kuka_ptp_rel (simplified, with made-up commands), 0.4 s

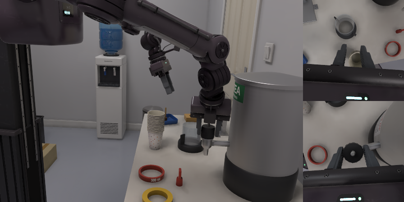R joints 78 21 -103 59 -51 18 -135, 601 -60 176, 3 42 -90, 100 -7 0, 44. L joints 57 55 -71 121 -73 -39 -46, 459 169 249, 41 -7 -91, -16 -99 0, 30. Torso joints 902. Base. Camera 529 -835 475, -14 96 -26, 99 15 3

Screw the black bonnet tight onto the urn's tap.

R: PTP_REL {A1 -1.28, A2 2.38, A3 2.51, A4 3.85, A5 0.87, A6 -4.89, A7 5.73}
R: GRIP(30.0)
L: PTP_REL {A1 -0.01, A2 0.03, A3 0.01, A4 0.07, A5 -0.01, A6 -0.02, A7 0.04}
